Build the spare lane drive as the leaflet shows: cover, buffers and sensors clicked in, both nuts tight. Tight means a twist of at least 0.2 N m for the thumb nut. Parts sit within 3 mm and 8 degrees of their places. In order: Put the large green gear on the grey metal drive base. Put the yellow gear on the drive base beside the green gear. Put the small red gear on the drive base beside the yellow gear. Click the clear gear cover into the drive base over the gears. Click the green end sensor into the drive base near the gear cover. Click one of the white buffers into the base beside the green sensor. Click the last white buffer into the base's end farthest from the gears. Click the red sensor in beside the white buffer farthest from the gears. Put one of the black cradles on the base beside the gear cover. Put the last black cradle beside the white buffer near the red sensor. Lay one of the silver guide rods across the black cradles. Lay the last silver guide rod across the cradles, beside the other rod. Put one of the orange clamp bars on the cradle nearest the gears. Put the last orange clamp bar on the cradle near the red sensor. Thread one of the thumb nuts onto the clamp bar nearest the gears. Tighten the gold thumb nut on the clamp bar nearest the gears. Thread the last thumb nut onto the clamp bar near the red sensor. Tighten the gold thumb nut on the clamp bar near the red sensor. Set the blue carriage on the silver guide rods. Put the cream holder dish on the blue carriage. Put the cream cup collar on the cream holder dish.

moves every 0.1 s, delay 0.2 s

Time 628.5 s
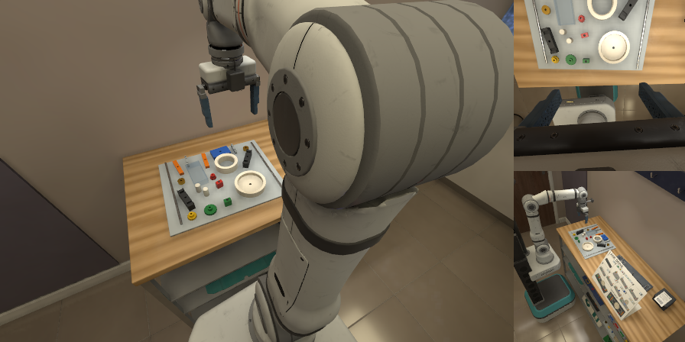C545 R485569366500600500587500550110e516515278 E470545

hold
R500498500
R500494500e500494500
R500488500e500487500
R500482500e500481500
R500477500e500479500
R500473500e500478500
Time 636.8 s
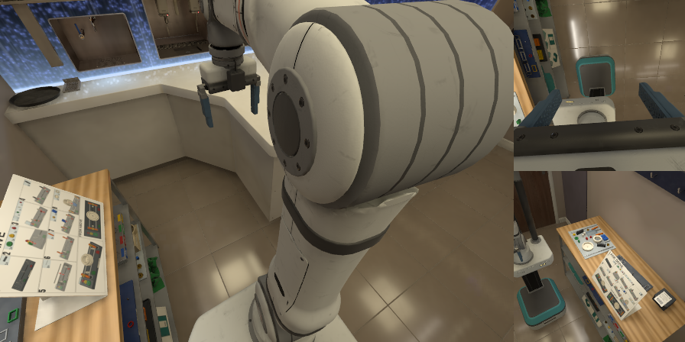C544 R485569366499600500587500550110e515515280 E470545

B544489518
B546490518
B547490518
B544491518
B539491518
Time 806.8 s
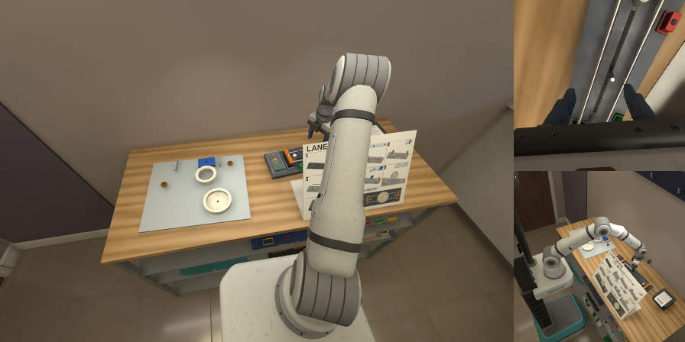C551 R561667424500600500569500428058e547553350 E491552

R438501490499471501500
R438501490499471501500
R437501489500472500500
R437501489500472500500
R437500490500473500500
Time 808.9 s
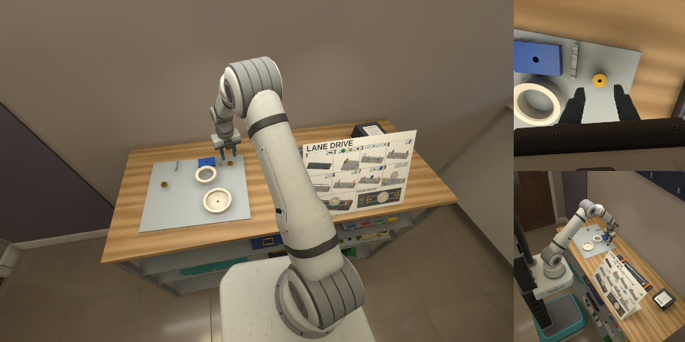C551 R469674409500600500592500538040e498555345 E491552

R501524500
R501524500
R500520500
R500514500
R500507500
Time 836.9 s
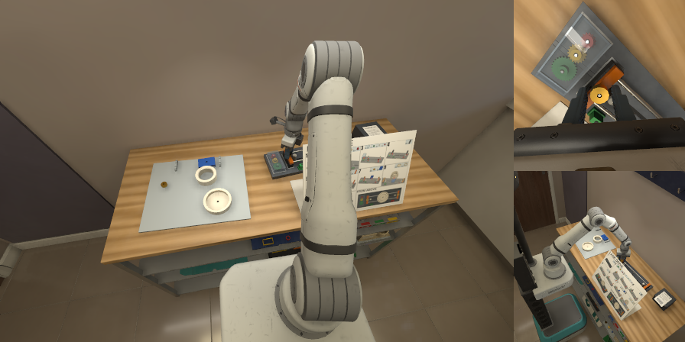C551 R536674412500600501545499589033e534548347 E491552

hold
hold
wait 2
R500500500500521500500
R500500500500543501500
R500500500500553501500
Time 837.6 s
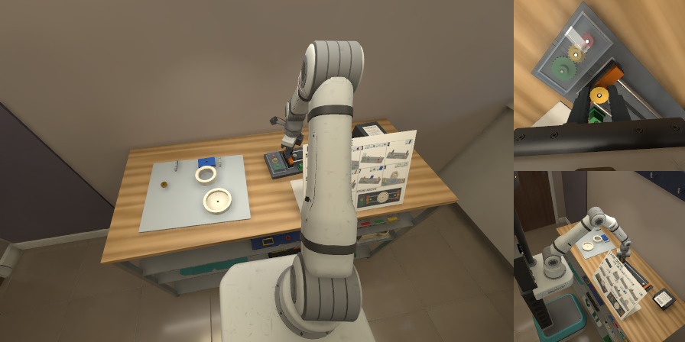C551 R536674412500600501547499588025e534548347 E491552

R500500500500553501500
R500500500500552500500
R500500500500553500500
R500500500500553501500
R500500500500553501500
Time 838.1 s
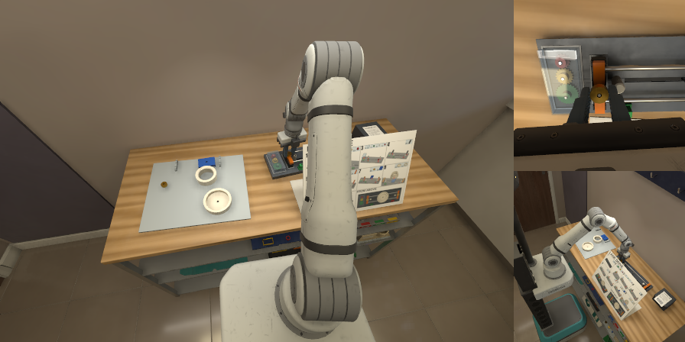C551 R536674412500600501599499514025e534548347 E491552

R500500500501553501500
R500500500501553500500
R500500500500553501500
R500500500500553501500
R500500500500553501500
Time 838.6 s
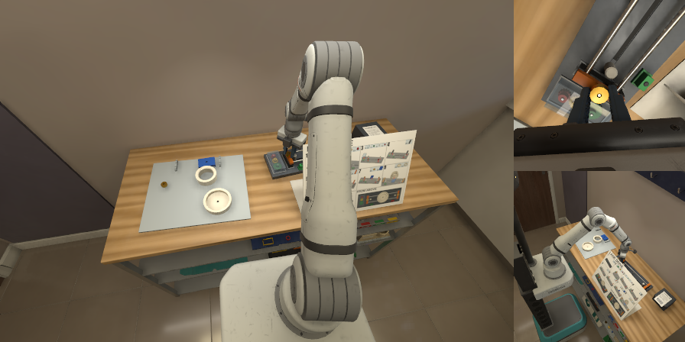C551 R536674412500600501569500428025e534548347 E491552

R500500500501552500500
R500499500501544500500
R500499499500533500500
R500499500500521500500
R500499499500514500500
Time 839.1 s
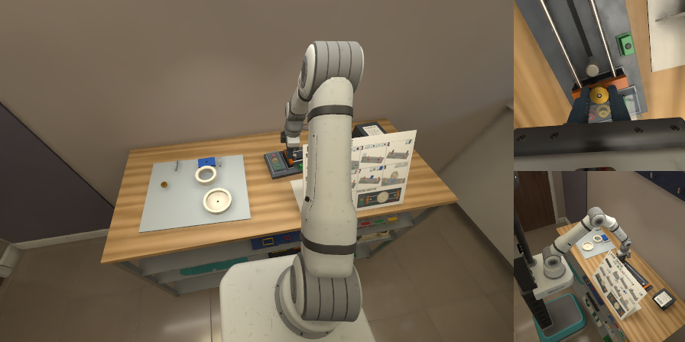C551 R536674412500600501490501401025e534548347 E491552

R500499499500511500500
R500499499500510500500
R500499499500510500500
R500499499500509500500
R500499499500506500500
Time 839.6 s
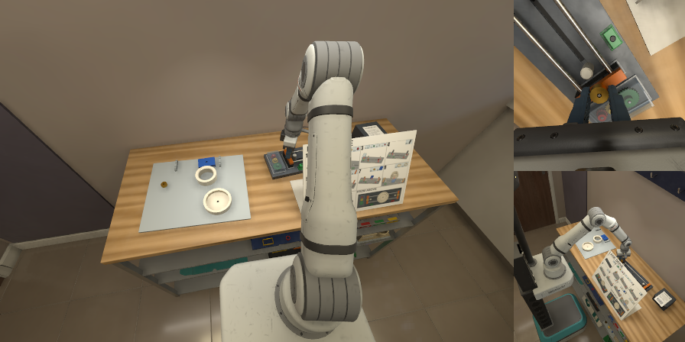C551 R536674412500600501467501405024e534548347 E491552

hold
hold
R500499499500501500510
R500499499500501500509
hold
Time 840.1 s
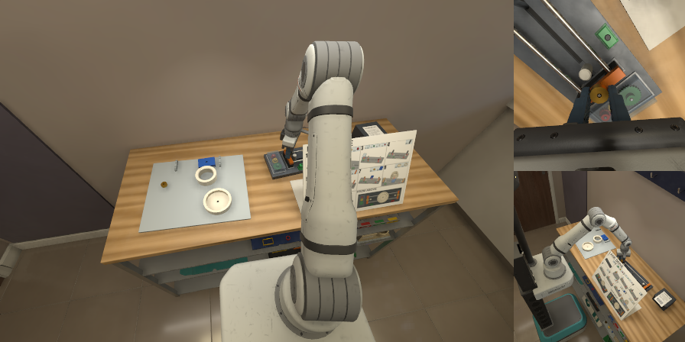C551 R536674412500600501461501408024e534548347 E491552

hold
hold
R500500500
hold
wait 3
R498488500
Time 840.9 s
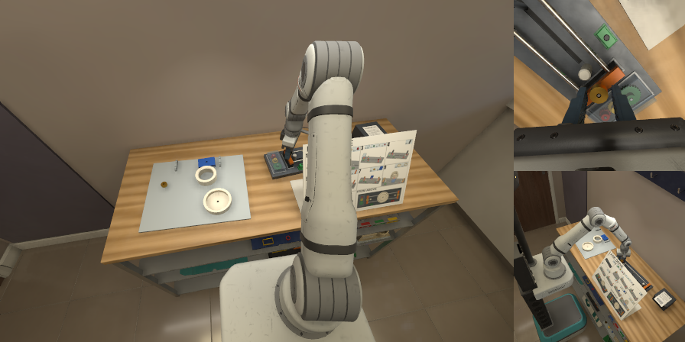C551 R536674412500600501461501408033e534548347 E491552

R493478498500499500500
R474479494500495500500
R454488489500490500507
R442496487500481500500
R439499485500474500500
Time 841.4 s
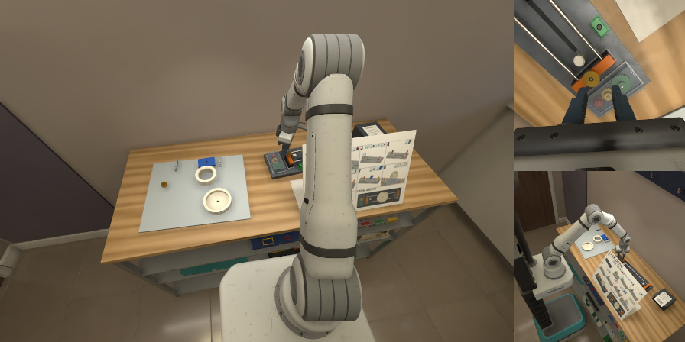C551 R525667410500600501467501405033e528543343 E491552

R440500485500469501500
R441501486499466501500
R444501487499465500500
R447501488500465500500
R450500488500465500500
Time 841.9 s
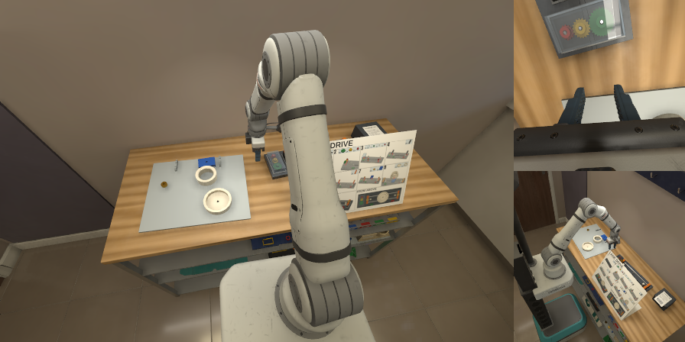C551 R495667402500600500522500403040e513542339 E491552

R452501488500465501500
R453501489499465501500
R453501489499465500500
R453501489500466500500
R453500489500466500500
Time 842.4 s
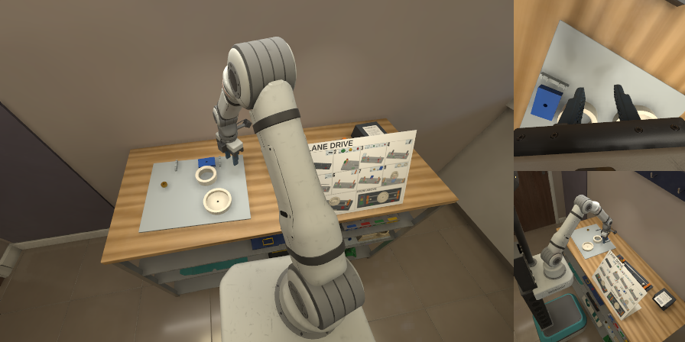C551 R469667396500600500576500435040e499545336 E491552

R453500488500465500500
R451501489500465500500
R450501488500465501500
R449501488500465501500
R445501487500465500500
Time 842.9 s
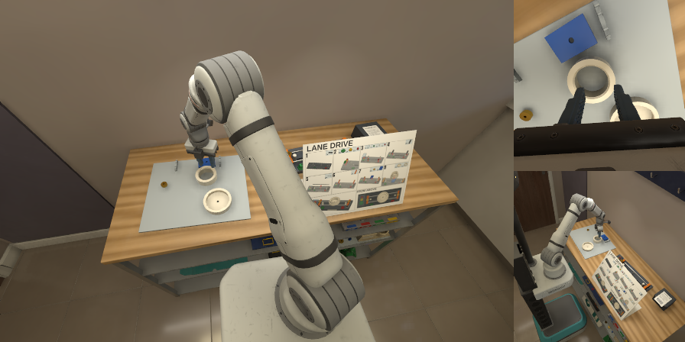C551 R444668390500600500600500493040e486549333 E491552

R442501486500466500500
R440502486500468500500
R442502487500472500500
R449506488500479500500
R459510490500487501500
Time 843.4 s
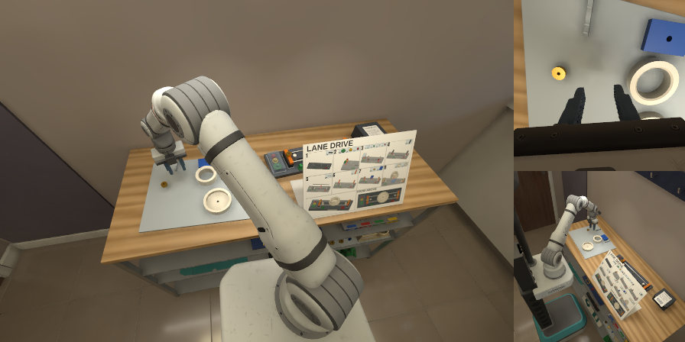C551 R414668383501600501586499550040e470560329 E491552

R474513494500494501500
R486513497500498501500
R494509498
hold
R500500500
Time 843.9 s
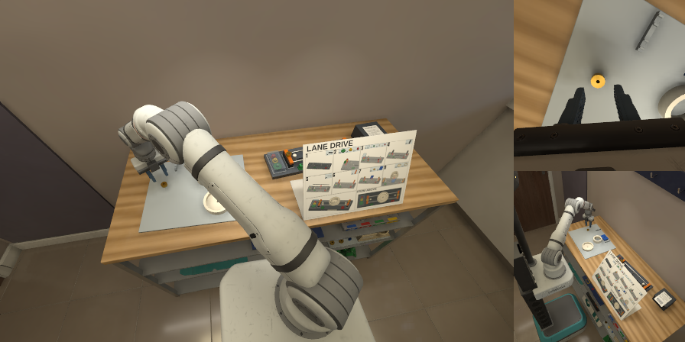C551 R401674379500600500579500561040e463569328 E491552

hold
R501502500
R501509499
R501517499
R501523499
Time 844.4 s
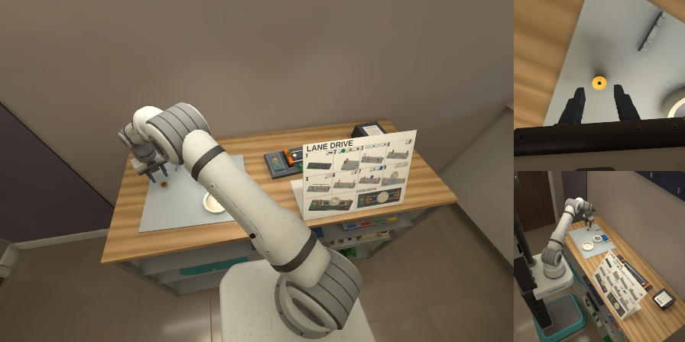C551 R401676380500600501579500561040e463570328 E491552

R501524499
R501520499
R500513500
R500506500
hold
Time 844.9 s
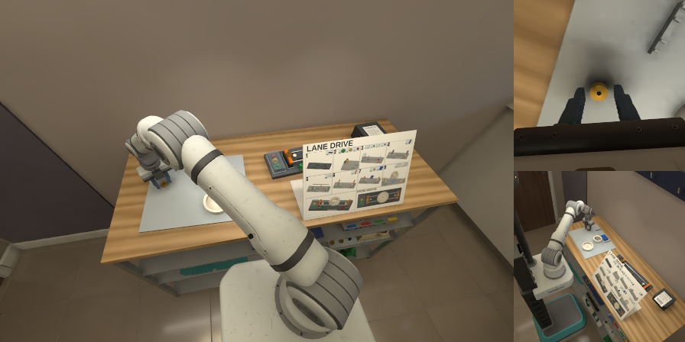C551 R401686379500600500579500561040e461576330 E491552

hold
R500500500500500500473
hold
hold
hold
hold
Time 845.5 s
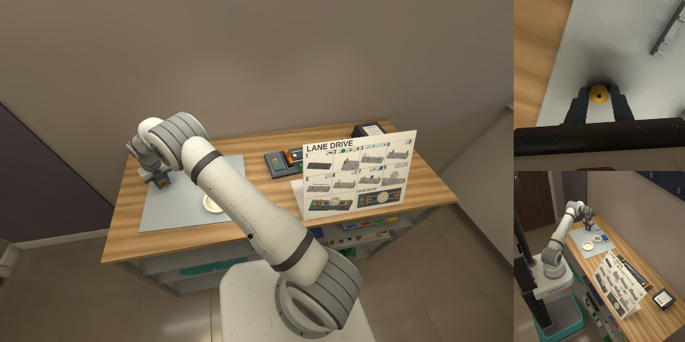C551 R401687379500600500579500561025e461576330 E491552

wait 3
R500487500
R501473500500499500500
R508459502500497500500
R519454504500494500500
R536461509500492500500
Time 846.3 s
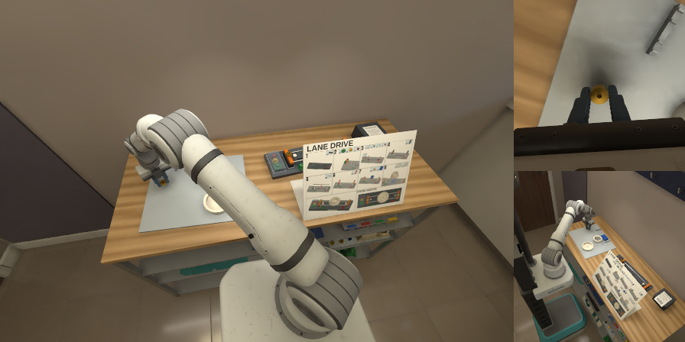C551 R402680379500600501579500562025e463570329 E491552

R550474512499490499500
R558488514499488499500
R560496515500487499500
R561499515500486499500
R561499515500485500500
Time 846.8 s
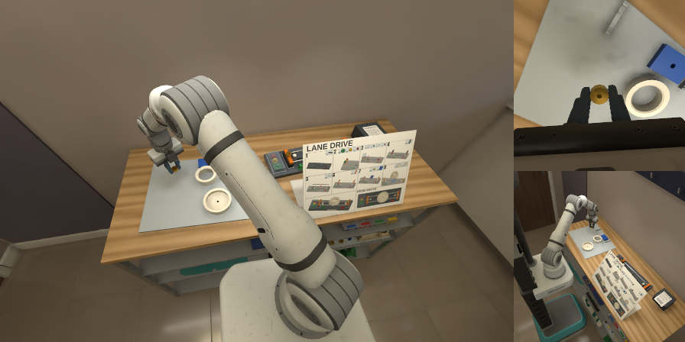C551 R424665385499600500567500574025e478553330 E491552

R561500515500484500500
R562500515500484499500
R561499515500483499500
R561499515500482500500
R561500515500482500500
